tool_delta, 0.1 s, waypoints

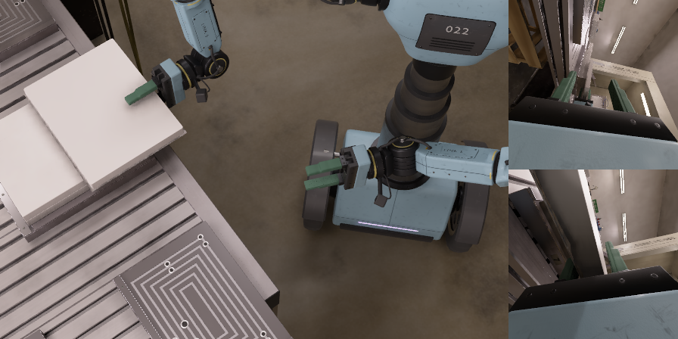R -286 1505 914, -81 0 -59, -1 -100 1, 44. L 106 1513 736, -97 1 -24, -1 -100 0, 60. Camera 1568, -1 89 45, 100 1 0

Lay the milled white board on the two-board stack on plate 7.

R481500433499498499500 L500500500499500500500
